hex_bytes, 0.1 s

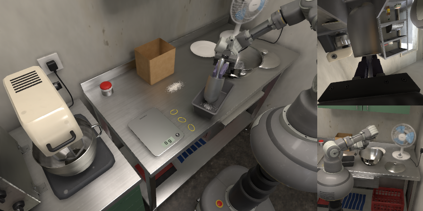R 258 542 664, -50 9 -86, 86 -5 -50, 17. Camera 734, 0 75 66, 100 0 0

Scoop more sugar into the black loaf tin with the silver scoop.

76282B7A486E8A67FAFFF
